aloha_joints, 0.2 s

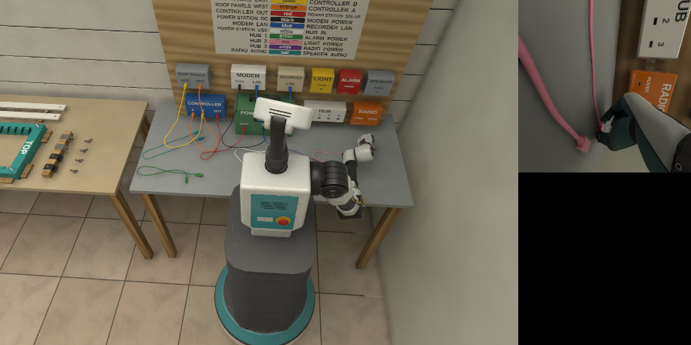R joints 12 24 77 -5 -31 -31, 553 -494 832, 34 -70 -63, 91 41 3, 6, tips 14 32 125, 15 61 127, 6 43 74, -10 40 66, -22 39 60. Torso joints 373. Base. Camera -654 20 2168, 60 2 -80, 6 -100 1
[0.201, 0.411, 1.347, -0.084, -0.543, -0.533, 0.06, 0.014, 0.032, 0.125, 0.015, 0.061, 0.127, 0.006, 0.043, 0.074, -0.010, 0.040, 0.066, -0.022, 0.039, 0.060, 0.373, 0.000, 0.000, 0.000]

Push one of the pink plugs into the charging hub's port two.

[0.202, 0.411, 1.339, -0.079, -0.541, -0.535, 0.00, 0.016, 0.039, 0.122, 0.017, 0.052, 0.123, 0.006, 0.044, 0.074, -0.010, 0.040, 0.065, -0.021, 0.039, 0.059, 0.372, 0.000, 0.000, 0.000]
